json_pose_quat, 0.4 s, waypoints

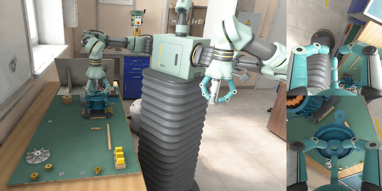R 471 -158 193, 1 0 -100, 14 99 0, 39, tips 0 -27 133, 25 14 133, -24 14 133. L 334 412 317, 0 0 -100, 94 33 0, 27, tips 0 22 133, 19 -11 133, -19 -11 133. Base. Camera 966 714 576, -64 -67 -36, -74 67 6
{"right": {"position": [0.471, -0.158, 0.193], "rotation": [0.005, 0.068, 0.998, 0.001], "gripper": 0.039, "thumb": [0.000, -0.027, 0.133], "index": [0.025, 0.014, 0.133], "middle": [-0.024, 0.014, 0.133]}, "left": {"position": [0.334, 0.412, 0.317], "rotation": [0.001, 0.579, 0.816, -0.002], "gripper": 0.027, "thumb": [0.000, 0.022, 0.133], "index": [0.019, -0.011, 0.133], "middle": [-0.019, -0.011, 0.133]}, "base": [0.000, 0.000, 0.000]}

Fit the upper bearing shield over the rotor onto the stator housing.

{"right": {"position": [0.397, -0.274, 0.269], "rotation": [-0.001, 0.064, 0.998, 0.001], "gripper": 0.025, "thumb": [0.000, -0.013, 0.125], "index": [0.003, 0.003, 0.119], "middle": [-0.003, 0.002, 0.118]}, "left": {"gripper": 0.028, "index": [0.018, -0.010, 0.133]}, "base": [0.000, 0.000, 0.001]}
